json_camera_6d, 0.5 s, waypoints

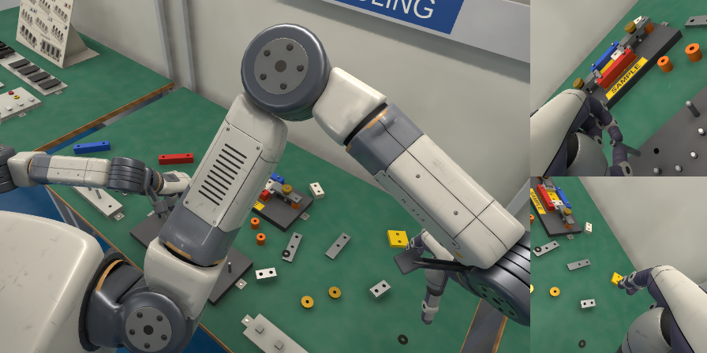R 247 164 572, -4 71 70, 13 -69 71, 96, tips 15 -12 123, 23 106 124, 6 106 125, -10 40 66, -21 39 60. L -211 82 956, -1 65 76, -75 49 -43, 0, tips 18 -36 106, 19 -54 108, 6 -45 62, -10 -42 56, -22 -41 51. Base. Camera 832, 4 -71 -70
{"right": {"position": [0.247, 0.164, 0.572], "rotation": [-0.991, -0.122, 0.064, 0.131, -0.693, 0.709], "gripper": 0.096, "thumb": [0.015, -0.012, 0.123], "index": [0.023, 0.106, 0.124], "middle": [0.006, 0.106, 0.125], "ring": [-0.010, 0.040, 0.066], "little": [-0.021, 0.039, 0.060]}, "left": {"position": [-0.211, 0.082, 0.956], "rotation": [0.657, 0.577, -0.485, -0.754, 0.494, -0.433], "gripper": 0.000, "thumb": [0.018, -0.036, 0.106], "index": [0.019, -0.054, 0.108], "middle": [0.006, -0.045, 0.062], "ring": [-0.010, -0.042, 0.056], "little": [-0.022, -0.041, 0.051]}, "base": [0.000, 0.000, 0.000]}

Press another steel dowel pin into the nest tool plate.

{"right": {"position": [0.246, 0.164, 0.571], "rotation": [-0.991, -0.122, 0.064, 0.131, -0.693, 0.709], "gripper": 0.096, "thumb": [0.015, -0.012, 0.123], "index": [0.023, 0.106, 0.124], "middle": [0.006, 0.106, 0.125], "ring": [-0.010, 0.040, 0.067], "little": [-0.021, 0.039, 0.060]}, "left": {"position": [-0.200, 0.110, 0.975], "rotation": [0.657, 0.577, -0.486, -0.754, 0.496, -0.431], "gripper": 0.000, "thumb": [0.018, -0.040, 0.103], "index": [0.020, -0.050, 0.105], "middle": [0.006, -0.044, 0.063], "ring": [-0.010, -0.042, 0.057], "little": [-0.021, -0.041, 0.052]}, "base": [0.000, 0.000, 0.000]}
